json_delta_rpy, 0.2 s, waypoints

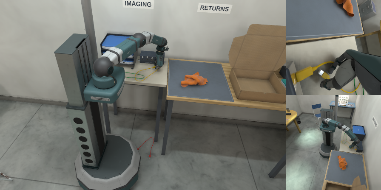R 321 564 811, -44 26 -86, 34 -84 -43, 19, tips 21 7 125, 20 41 116, 6 40 64. Base. Camera 411 -933 1740, -10 76 -64, 99 15 2

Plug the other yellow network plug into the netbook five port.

{"arm": {"position": {"x": -0.3, "y": -0.7, "z": -7.2}, "rotation": {"roll": 0.1, "pitch": 0.0, "yaw": -0.1}, "grip": 0.19, "thumb": {"thumb_x": 0.1, "thumb_y": -0.8, "thumb_z": 0.3}, "index": {"index_x": 0.1, "index_y": -0.1, "index_z": -0.5}, "middle": {"middle_x": 0.0, "middle_y": 0.7, "middle_z": 0.2}}}
